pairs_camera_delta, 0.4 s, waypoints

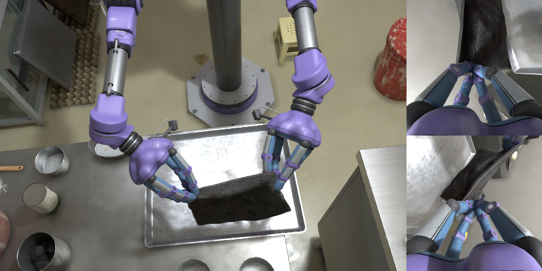R -35 148 935, 73 65 22, -14 45 -88, 0, tips 0 -10 179, 9 -1 181, 0 9 181, -12 5 180. L 185 114 913, -33 94 3, -30 -13 95, 0, tips 0 9 181, 13 3 181, -1 -10 184, -9 0 183. Camera 1094, -10 -47 -88

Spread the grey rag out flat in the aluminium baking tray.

R: position x=+0 y=+0 z=+0 thumb thumb_x=+0 thumb_y=+23 thumb_z=-15 index index_x=-37 index_y=+1 index_z=-28 middle middle_x=-1 middle_y=-36 middle_z=-28 ring ring_x=+37 ring_y=-5 ring_z=-27 | L: position x=+1 y=+0 z=+2 thumb thumb_x=+0 thumb_y=-29 thumb_z=-20 index index_x=-39 index_y=-3 index_z=-29 middle middle_x=+1 middle_y=+46 middle_z=-31 ring ring_x=+45 ring_y=+0 ring_z=-30
